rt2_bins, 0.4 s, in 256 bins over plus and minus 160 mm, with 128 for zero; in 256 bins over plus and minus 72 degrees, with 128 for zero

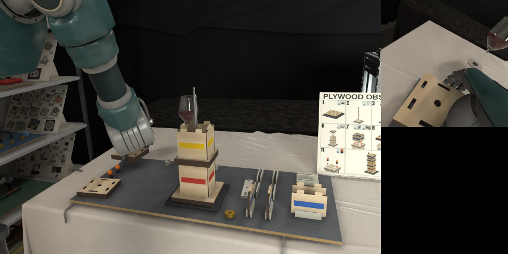R 608 69 70, 7 22 -97, 100 -3 7, 96, tips 20 -18 121, 21 97 125, 3 95 125, -14 95 122, -28 111 98. Base. Camera -378 -527 498, 90 33 -29, 33 -94 -5

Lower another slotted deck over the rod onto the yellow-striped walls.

0 120 115 149 128 128 139 31 128 128 128 128 128 128 128 128 128 128 128 128 128 128 128 128 128 128
